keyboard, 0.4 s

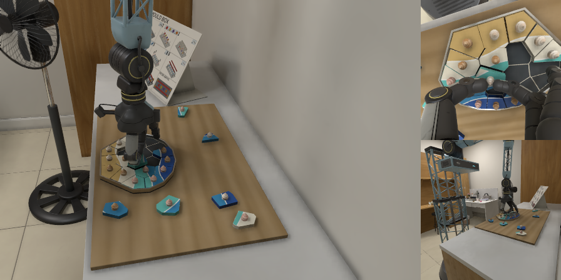R -168 566 774, 1 100 1, 6 -1 100, 8, tips 0 -18 158, 30 110 168, 0 13 160, -30 111 167. Base. Camera 615, 3 54 84, 100 -6 0

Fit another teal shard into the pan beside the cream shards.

> a1 f8 s1 x8
